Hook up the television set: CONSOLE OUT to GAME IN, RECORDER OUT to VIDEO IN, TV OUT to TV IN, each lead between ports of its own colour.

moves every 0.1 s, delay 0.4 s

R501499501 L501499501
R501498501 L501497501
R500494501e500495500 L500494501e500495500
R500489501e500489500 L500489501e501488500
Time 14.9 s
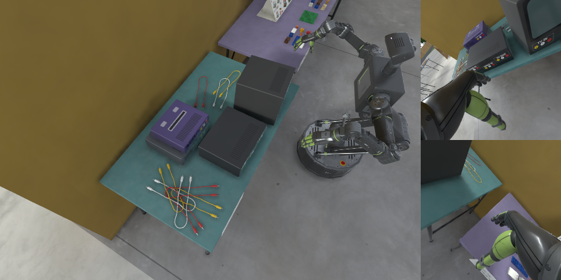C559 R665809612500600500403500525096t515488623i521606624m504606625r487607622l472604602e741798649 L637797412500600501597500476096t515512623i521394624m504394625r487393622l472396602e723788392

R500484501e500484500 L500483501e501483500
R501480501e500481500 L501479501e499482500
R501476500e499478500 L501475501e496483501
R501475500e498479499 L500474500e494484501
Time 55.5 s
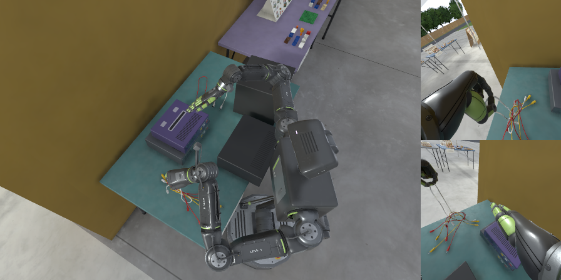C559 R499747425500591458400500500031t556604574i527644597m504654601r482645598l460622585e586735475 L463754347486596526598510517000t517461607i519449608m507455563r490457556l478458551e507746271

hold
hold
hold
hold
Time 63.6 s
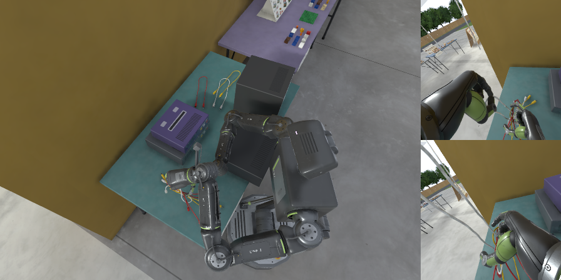C559 R462800350449551430419500559045t515506620i515588622m506544574r490540566l479539559e532780439 L463754347486596526598510517000t517461607i519449608m507455563r490457556l478458551e507746271

R501519500
R501519500
R502519499 L501493499
R501519499e503506497 L502488499
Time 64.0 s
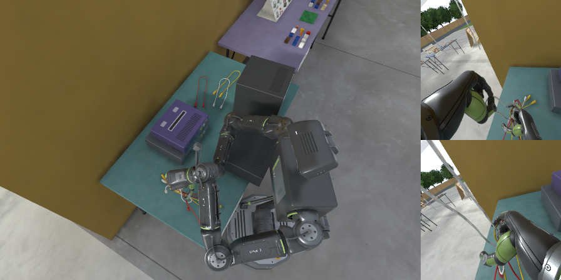C559 R460806348451550429417499556045t515506621i515588622m506544574r490540566l479539559e532782438 L463754347486596526598510517000t517461607i519449608m507455563r490457556l478458551e507746271

R501517499i499500500e503506497 L502483499
R501512500m500500501e505508497 L502480500
R502506500i499499501e504506498 L502476500e499480501
Re502502499 L502476500e500474499
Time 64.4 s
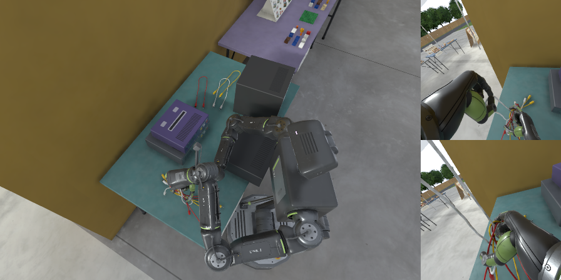C559 R460815348451550429417499556045t515506621i516588622m506544574r490540566l479539559e535786436 L463753347486596526598510517000t517461607i519449608m507455563r490457556l478458551e507746272

L501476499t503483489i504516488e501475499
Rt499500500 L501477499t502487492i503512491m500499499l500500499e501479501
L501478499t501491495i502509494r500500499e502478500
L501479500e502481501
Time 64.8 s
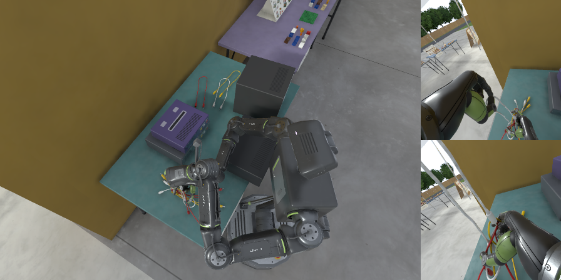C559 R460821348451550429417499556046t515505621i515589622m506543574r490540566l479539559e537789435 L463744347486595526598510517000t517461607i519449608m507455563r490457556l478458551e506737272

L502484499e502486501
Ri500499499 L502487500m500500501l500500501e501492502
L501492499r500500501
hold
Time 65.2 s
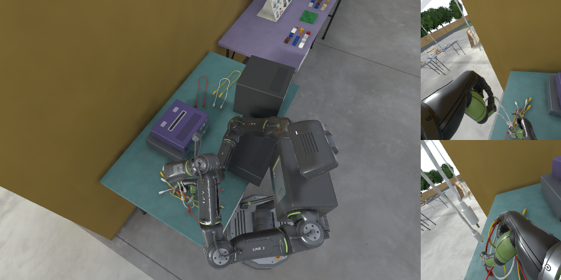C559 R460821348451550429417499556046t514505621i515588623m506543574r490540566l479539559e537789435 L463734347486596526598510517000t517462607i519449608m507454562r490457555l478458550e507727272

hold
hold
hold
L502498500
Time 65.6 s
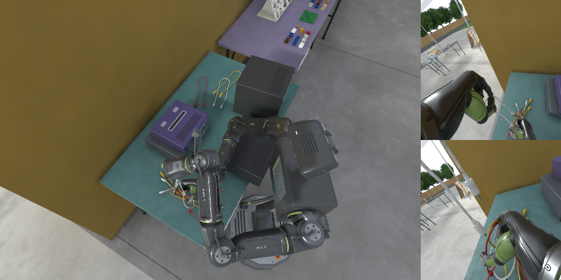C559 R460821348451550429417499556045t514505621i515588622m506543575r490540566l479539559e537789435 L463730347486596526598510517000t517462607i519449608m507454563r490457556l478458551e507725273

hold
hold
Rm499501500
Ri500500501
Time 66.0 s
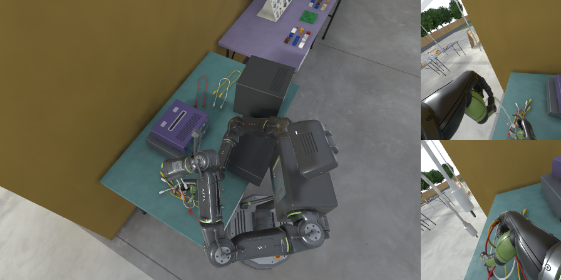C559 R460821348451550429417499556045t514505621i515588622m506543575r490540566l479539559e537789435 L463730347486596526598510517000t517462607i519449608m507454563r490457556l478458551e507725273

Rm500500499
hold
hold
hold
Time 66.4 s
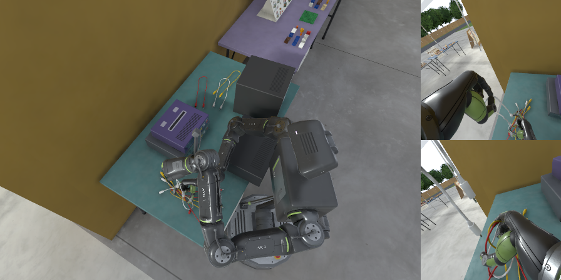C559 R460821348451550429417499556046t514505621i515588622m506544575r490540566l479539559e537789435 L463730347486596526598510517000t517462607i519449608m507454563r490457556l478458551e507725273

hold
Rt499500500
Rm500500501
Ri500500499
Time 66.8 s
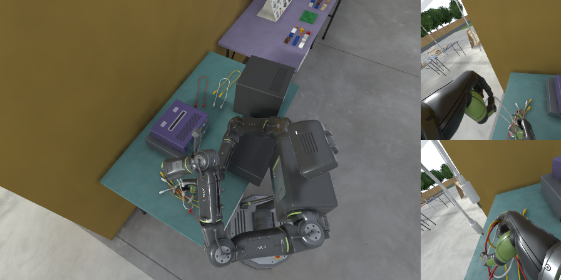C559 R460821348451550429417499556046t514505621i515588623m506544574r490540566l479539559e537789435 L463730347486595526598510517000t517462607i519449608m507454563r490457556l478458551e507725273

hold
hold
hold
hold
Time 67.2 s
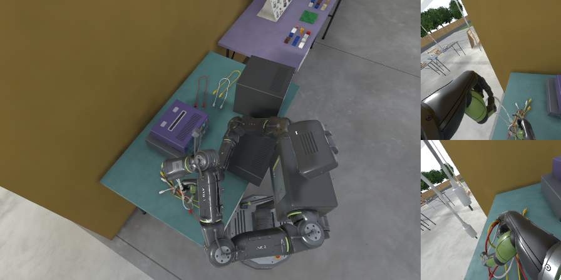C559 R460821348451550429417499556046t514505621i515588623m506544574r490540566l479539559e537789435 L463730347486595526598510517000t517462607i519449608m507454563r490457556l478458551e507725273

hold
hold
Rt501500500
hold
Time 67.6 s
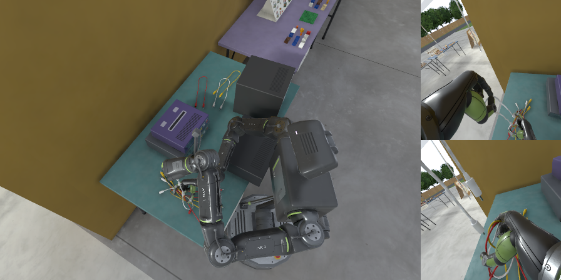C559 R460821348451550429417499556046t514505621i515588622m506544575r490540566l479539559e537789435 L463730347486595526598510517000t517462607i519449608m507454563r490457556l478458551e507725273

hold
Ri500501501
hold
hold
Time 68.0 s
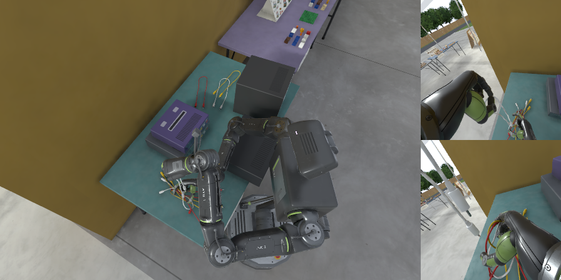C559 R460821348451550429417499556046t514505621i515588622m506544575r490540566l479539559e537789435 L463730347486596526598510517000t517462607i519449608m507454563r490457556l478458551e507725273

hold
Ri501499500m500500499
Rt499501500
hold
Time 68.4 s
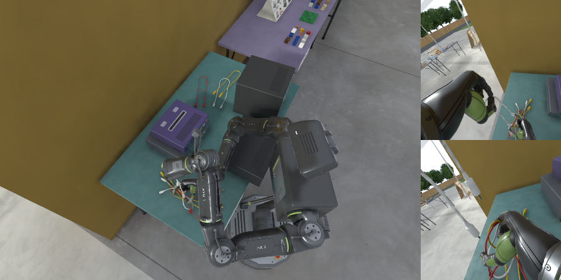C559 R460821348451550429417499556046t515505621i515589623m506544575r490540566l479539559e537789435 L463730347486595526598510517000t517462607i519449608m507454563r490457556l478458551e507725273

Ri499499499
hold
Ri499500500
Rm500500501
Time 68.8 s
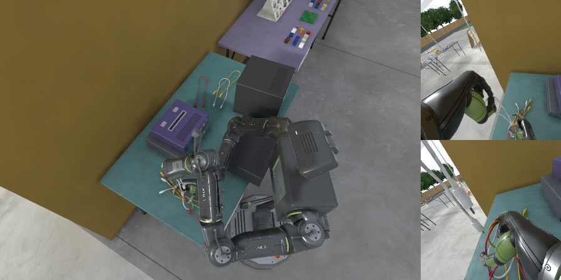C559 R460821348451550429417499556046t514505621i516589623m506544574r490540566l479539559e537789435 L463730347486595526598510517000t517462607i519449608m507454563r490457556l478458551e507725273

hold
hold
hold
hold
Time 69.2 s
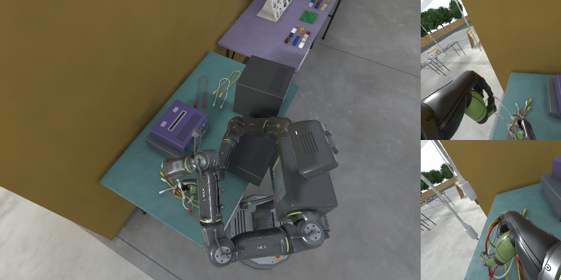C559 R460821348451550429417499556045t514506621i515588622m506544574r490540566l479539559e537789435 L463730347486595526598510517000t517462607i519449608m507454563r490457556l478458551e507725273

hold
hold
hold
hold
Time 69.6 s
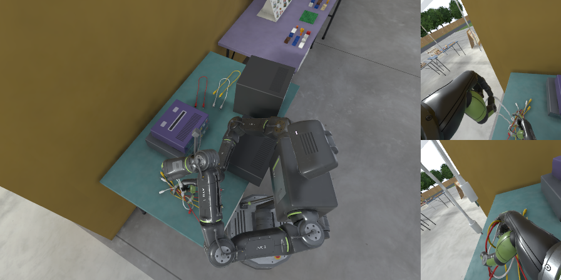C559 R460821348451550429417499556045t514506621i515588622m506544574r490540566l479539559e537789435 L463730347486595526598510517000t517462607i519449608m507454563r490457556l478458551e507725273

hold
hold
hold
hold
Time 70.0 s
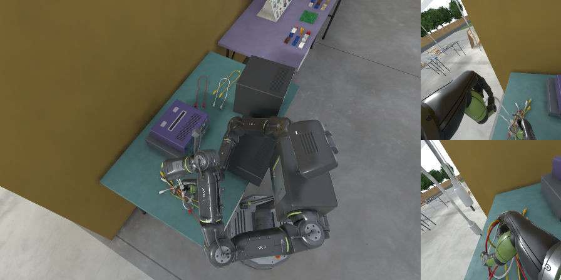C559 R460821348451550429417499556045t514506621i515588622m506544574r490540566l479539559e537789435 L463730347486595526598510517000t517462607i519449608m507454563r490457556l478458551e507725273

Ri500499499
hold
hold
hold
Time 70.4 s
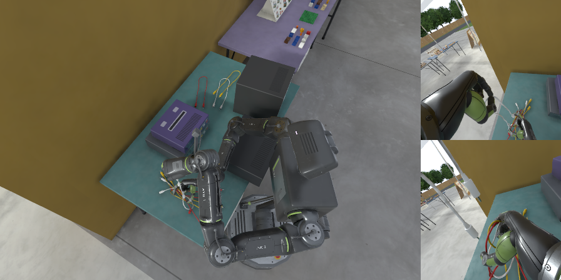C559 R460821348451550429417499556045t514506621i515588622m506544574r490540566l479539559e537789435 L463730347486595526598510517000t517462607i519449608m507454563r490457556l478458551e507725273

hold
Rm500500499
Rt501500500i500500501
hold
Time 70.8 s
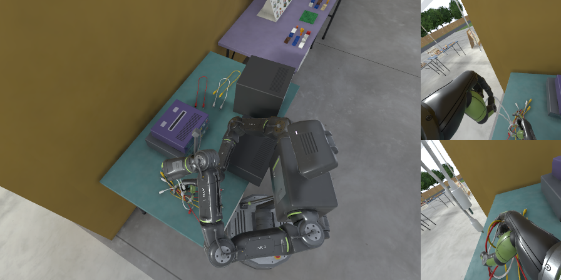C559 R460821348451550429417499556045t514506621i515588621m506544575r490540566l479539559e537789435 L463730347486595526598510517000t517462607i519449608m507454563r490457556l478458551e507725273

hold
hold
Rm500500501
hold
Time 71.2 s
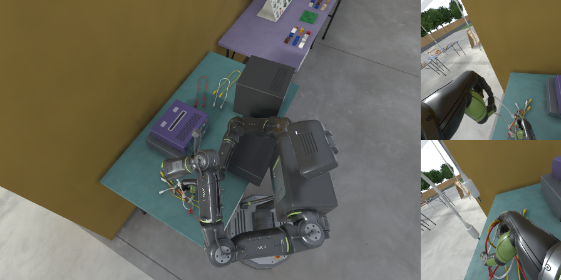C559 R460821348451550429417499556045t514506621i515588622m506544574r490540566l479539559e537789435 L463730347486595526598510517000t517462607i519449608m507454563r490457556l478458551e507725273

hold
Rt499500500
hold
hold
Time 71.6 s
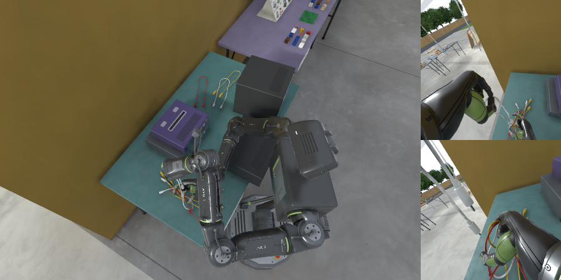C559 R460821348451550429417499556045t515506621i515588622m506544574r490540566l479539559e537789435 L463730347486595526598510517000t517462607i519449608m507454563r490457556l478458551e507725273

hold
hold
hold
hold
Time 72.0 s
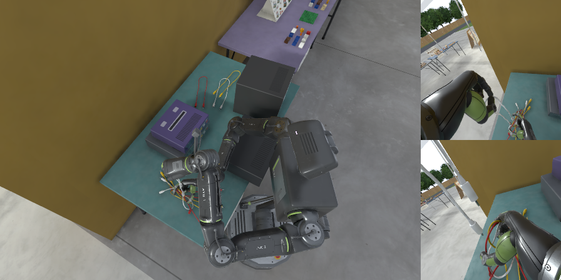C559 R460821348451550429417499556045t514506621i515588622m506543574r490540566l479539559e537789435 L463730347486595526598510517000t517462607i519449608m507454563r490457556l478458551e507725273

hold
hold
hold
hold
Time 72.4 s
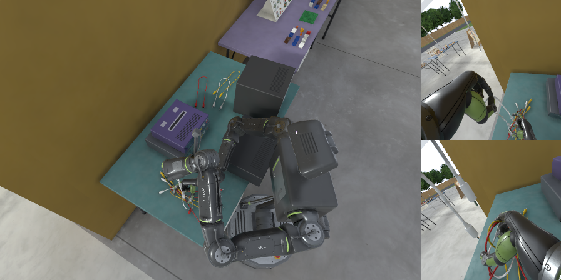C559 R460821348451550429417499556045t514506621i515588622m506543574r490540566l479539559e537789435 L463730347486595526598510517000t517462607i519449608m507454563r490457556l478458551e507725273

hold
hold
hold
hold
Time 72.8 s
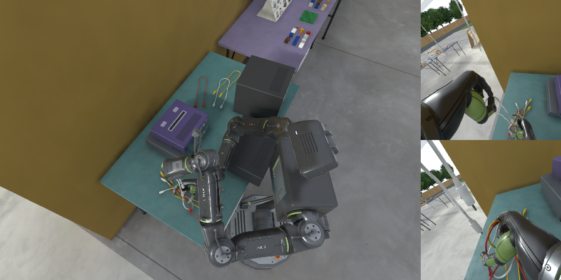C559 R460821348451550429417499556045t514506621i515588622m506543574r490540566l479539559e537789435 L463730347486595526598510517000t517462607i519449608m507454563r490457556l478458551e507725273

hold
hold
hold
Ri499500499
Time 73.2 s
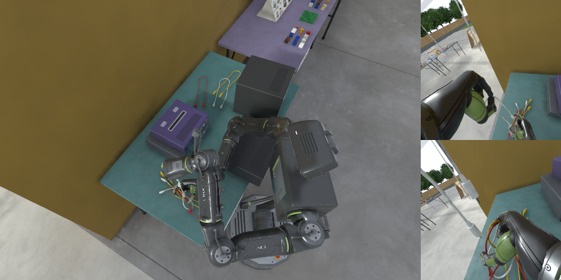C559 R460821348451550429417499556045t514506621i515588622m506543574r490540566l479539559e537789435 L463730347486595526598510517000t517462607i519449608m507454563r490457556l478458551e507725273

R501501500501500499500t500498503i499503503
R502505501505500496500t504498503i500504504
R502509503509500494500t504498502
R503512505513500492500t501499501
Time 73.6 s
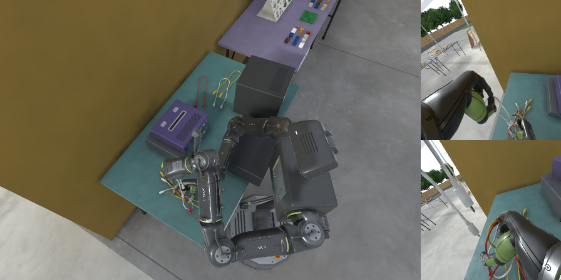C559 R460821348451550429417499556045t514506621i515588622m506543574r490540566l479539559e537789435 L463730347486595526598510517000t517462607i519449608m507454563r490457556l478458551e507725273

R504515506515500490500t497500500i500502500
R504515505516500490500t498506500i500497501m500500499
R504515505516499490500t499511500i500491501m500500497r500501498l500500498e485490490
R504515505516499490500t500499500i500501499m500500501r500501500l500500501e485490490
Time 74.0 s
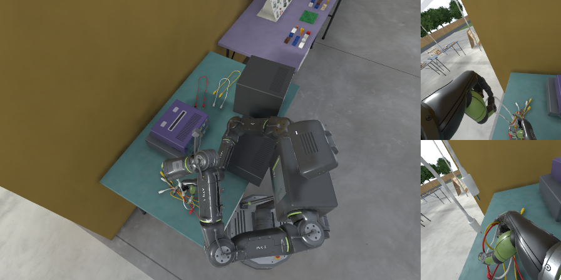C559 R461824349455560434417500556050t518503624i515593626m506543574r490540566l479539559e535787435 L463730347486596526598510517000t517462607i519449608m507454563r490457556l478458551e507725273

R504513506516500490500t500494500i500502499m500500501r500500501l500500501e486492487
R504512505516500490500t500498500i500503500r500500501l500500501
R504510505516500490500t500509499i500492501m500500497r500500498l500500498
R504510505516500490500t500500501i500501500m500501500r499500500l501500500
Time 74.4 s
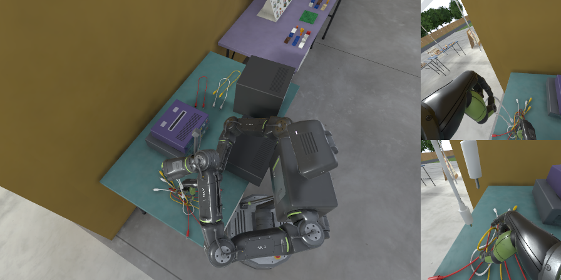C559 R463832352466580450417500556041t515510624i515588627m506544573r490540565l479539558e529784431 L463730347486596526598510517000t517462607i519449608m507454563r490457556l478458551e507725273

R504508506516500490500t500502501i500497500m500500499r500500499l500500499
R504506506515500490500t500505501i501494500m500500497r500500497l500500498
R504500507514500490500t500509500i501490500l501500497
R506490509513500492500t500493499i500504499m500500502r500500502l500500502e489489490
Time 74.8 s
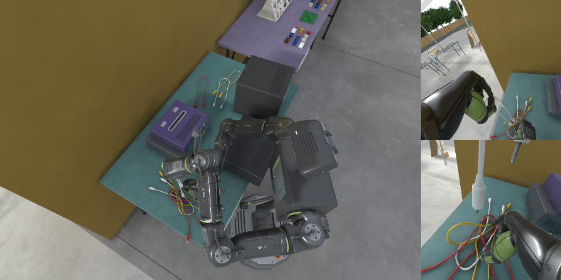C559 R465839356480593471417500556040t515510624i515587627m506544573r490540565l479539559e524782425 L463730347486596526598510517000t517462607i519449608m507454563r490457556l478458551e507725273

R508480511510500494500r500500502l500500502e491487498
R510474512506500496500r500500502e494486507
R510471512r500500501l500500501 L502499500
R509472510i500501500
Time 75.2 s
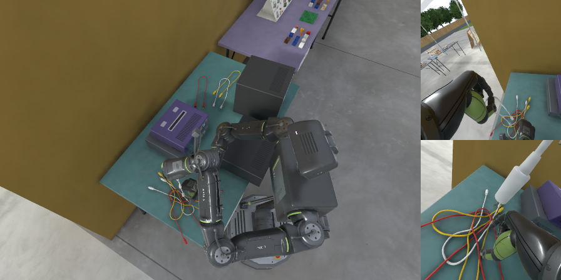C559 R467840359495600492417501556033t515514625i516581626m506544570r490540563l479539557e519778419 L463730347486596526598510517000t517462607i519449608m507454563r490457556l478458551e507725273

R507475509501500500500
R506480507l501500500
R505485505
hold
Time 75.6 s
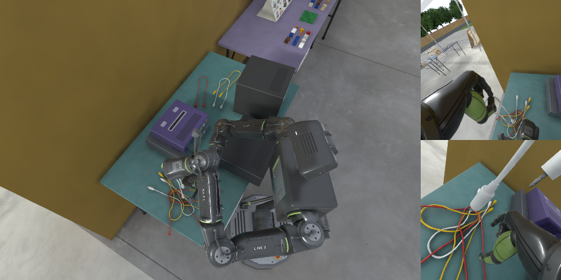C559 R471831364500600499417500556048t515504624i515590625m506544574r490540565l478539559e518774422 L463730347486595526598510517000t517462607i519449608m507454563r490457556l478458551e507725273

hold
hold
hold
hold
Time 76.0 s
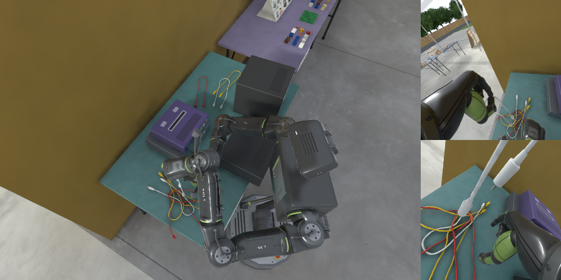C559 R473822367499600500417500556049t515503624i515591625m506544574r490540566l479539560e518771426 L463730347486595526598510517000t517462607i519449608m507454563r490457556l478458551e507725273

hold
hold
hold
hold
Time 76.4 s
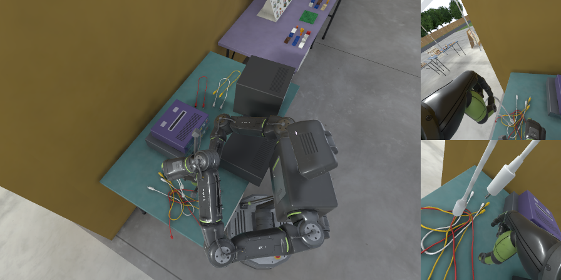C559 R473822368500600500417500556049t515503624i515591625m506544574r490540566l479539560e518771426 L463730347486595526598510517000t517462607i519449608m507454563r490457556l478458551e507725273

hold
hold
hold
hold
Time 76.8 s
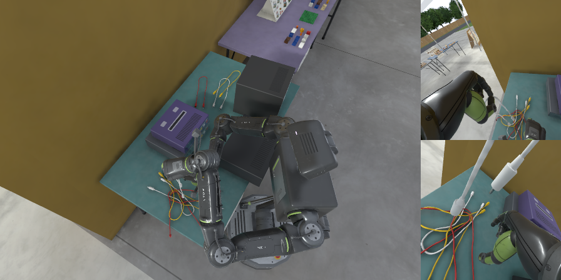C559 R473822368500600500417500556049t515503624i515591626m506544574r490540566l479539560e518771426 L463730347486595526598510517000t517462607i519449608m507454563r490457556l478458551e507725273

hold
hold
hold
hold
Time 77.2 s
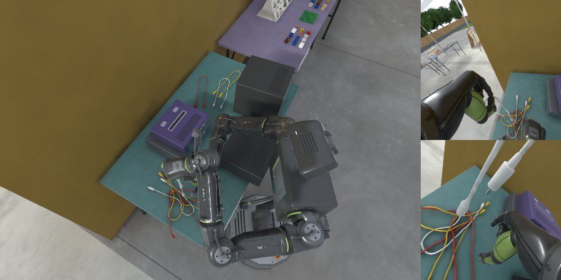C559 R473822367500600500417500556049t515503624i515591626m506544574r490540566l479539560e518771426 L463730347486595526598510517000t517462607i519449608m507454563r490457556l478458551e507725273

hold
hold
hold
hold
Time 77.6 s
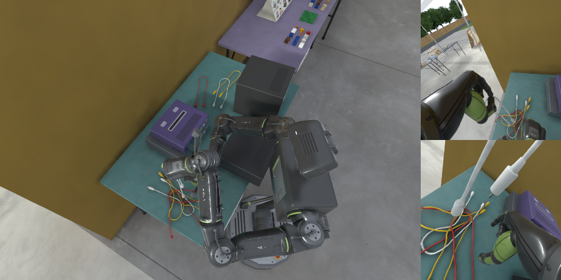C559 R473822367500600500417500556049t515503624i515591626m506544574r490540566l479539560e518771426 L463730347486595526598510517000t517462607i519449608m507454563r490457556l478458551e507725273

hold
hold
R503482504498498501500t500501499i500497496
R505465511496495502500t501508493i500489483e503482522
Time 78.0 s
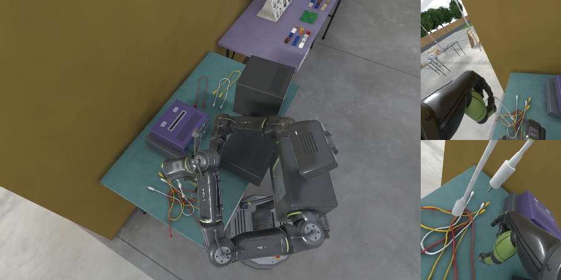C559 R473822367500600500417500556049t515503624i515591625m506544574r490540566l479539560e518771426 L463730347486595526598510517000t517462607i519449608m507454563r490457556l478458551e507725273

R509459520495492503500t501512484i501489483
R513461528493489503500t500510484i501491488
R514461532493489503500t500509490i501490497
R514461533494491503500t500510496i501490499
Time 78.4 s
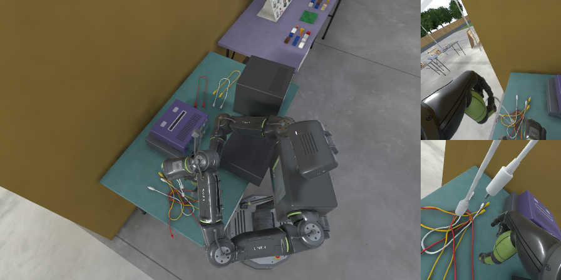C559 R474819368499600499416500555048t515503624i515589625m506544574r490540566l479539560e518770428 L463730347486595526598510517000t517462607i519449608m507454563r490457556l478458551e507725273

R513462532494492502500t502512499i501495500
R513462531494492501500i500495500e538475538
R514461531495492501500t500499499i501496498m500500499r500500499l500500499e542474536
R514461532495493501500t499496500i500497500m500500501r500500501l500500501e544475530
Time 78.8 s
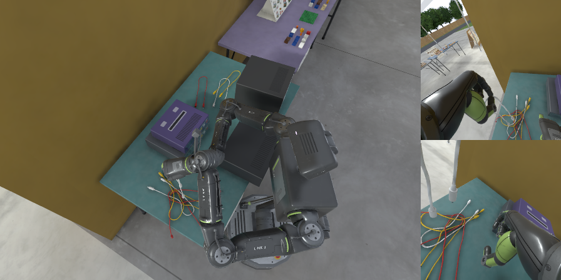C559 R479800381494599488409500540024t516519607i517572608m506544574r490540566l479539560e530758451 L463730348486595526598510517000t517462607i519449608m507454563r490457556l478458551e507725273

R514462532495493501500t500499500m500500501l500500501e547477526
R513463531495493501500t501503500i500500501r500500501 L500499499500500501500
R512464529495493501500t500503500i500499500l500500499 L494505500501502503500
R511466528495493501500t500506498i501493497m500500498r500500498l500500498 L486510500502504505500
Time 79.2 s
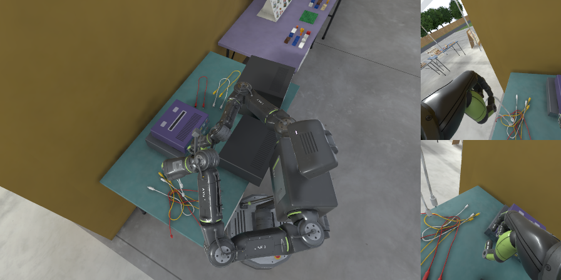C559 R485783395494598479404500529014t517526606i518566607m506544573r490540565l479539559e549747467 L463730348486595526598510517000t517462607i519449608m507454563r490457556l478458551e507725273

R511467527495493500500t500501500i500499500m500500499r500500499l500500499 L475511501502505507500
R511467526494493500500i500502500m500500501 L467507503503505507500
R511468525494493500500m500500501r500500501 L468504504503504506500t501490494i502510493
R511469525494493500500 L474501504503504506500t502488493i503512492
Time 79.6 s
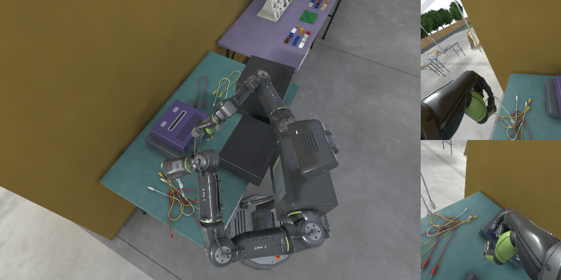C559 R490769407494596472402500520012t518527606i517565608m506544574r490540567l479539560e565741473 L462731348484595527598512516000t517462607i519449608m507454563r490457556l478458551e507726272

R510475521495492500500 L486499502t502486491i503513490
R508481515496493500500 L497498499t502484490i503515489
R505488508497496500500 Lt502485491i503514490
Lt501490494i502510493m500500499r500500499
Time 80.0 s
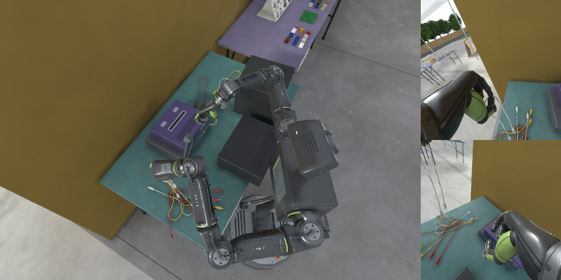C559 R495753420497593463400500508011t517528606i518565607m506544574r490540566l478539559e582736475 L447735350477592532597521509000t517462607i519449608m507454563r490457556l478458551e506733272

Lt501491495i502509494
hold
L501499499
Lm500500501
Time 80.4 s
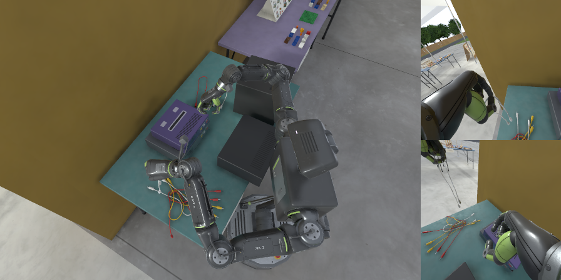C559 R498747425500591458400500500011t517528606i518566607m506544574r490540566l478539559e585735475 L445735351476591533597523508000t517461607i519449608m507454563r490457556l478458551e506733272

hold
R502500498 L502498500
hold
hold
